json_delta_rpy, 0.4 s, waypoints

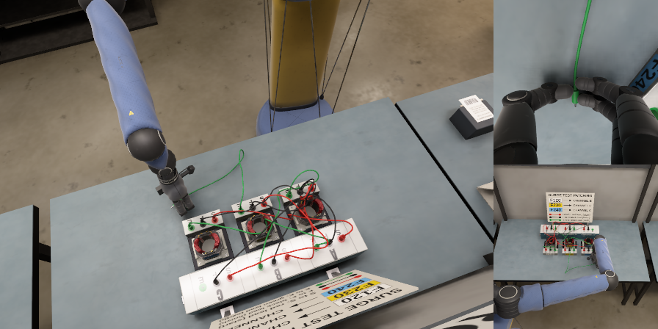R 753 -653 3, 7 -6 -100, 87 49 3, 4, tips 0 -16 158, 15 8 159, -15 14 160. Base. Camera 1163 -426 992, -46 2 -89, 14 99 -5

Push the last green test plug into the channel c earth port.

{"arm": {"position": {"x": 0.0, "y": -0.2, "z": 9.2}, "rotation": {"roll": -0.1, "pitch": 0.0, "yaw": 0.0}, "grip": 0.00, "thumb": {"thumb_x": 0.0, "thumb_y": 6.9, "thumb_z": -3.1}, "index": {"index_x": 0.0, "index_y": -4.7, "index_z": -2.3}, "middle": {"middle_x": 0.0, "middle_y": -5.6, "middle_z": -2.9}}}
